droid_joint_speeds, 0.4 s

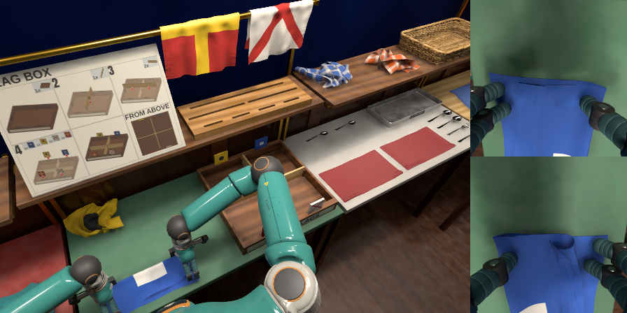R joints 100 50 -100 116 81 -64 -91, 386 -98 798, -1 1 -100, -100 1 1, 72, tips 0 -41 145, 12 52 145, -12 44 146. L joints 66 55 -61 120 68 -90 -104, 386 157 799, 1 0 -100, 100 0 1, 73, tips 0 41 145, 12 -52 144, -12 -47 145. Torso joints 450. Base. Camera -85 -11 1795, 61 -35 -71, -48 -88 2

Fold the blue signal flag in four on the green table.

[-0.01, 0.00, -0.01, 0.04, -0.03, 0.00, 0.05, 0.54, 0.000, 0.008, 0.000, 0.000, -0.029, 0.004, 0.000, -0.002, 0.000, -0.02, 0.01, -0.01, 0.04, -0.02, 0.00, 0.03, 0.51, 0.000, -0.008, 0.003, 0.000, 0.031, 0.005, 0.000, 0.028, 0.005, 0.000, 0.000, 0.000, 0.000]
